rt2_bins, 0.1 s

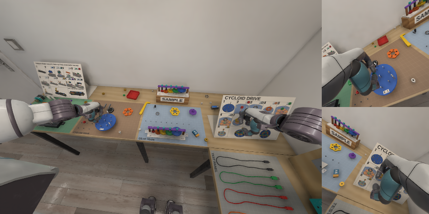R 465 -367 212, 0 0 -100, 100 1 0, 11, tips 24 36 133, 26 80 135, 9 54 93. L 461 468 125, 0 0 -100, -99 -11 0, 0, tips 24 -44 133, 27 -72 136, 9 -56 79. Base. Head 9 50. Camera 124 12 709, 64 10 -76, 15 -99 0

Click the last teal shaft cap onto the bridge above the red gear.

0 128 128 128 128 128 128 232 128 128 128 128 128 128 128 128 128 129 109 127 128 128 128 255 128 128 128 128 128 128 128 128 128 128 128 128 128 128
